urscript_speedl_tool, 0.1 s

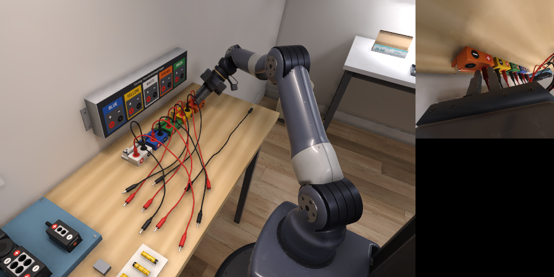R -5 577 892, -64 71 -31, 44 0 -90, 17. Base. Camera 625, 4 66 75, 100 -7 0

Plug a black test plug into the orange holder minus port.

speedl(in_tool([-0.009, -0.001, -0.043, 0.00, 0.04, 0.00]), a=5)
rq_move(196)
set_base([0.000, 0.000, 0.00])
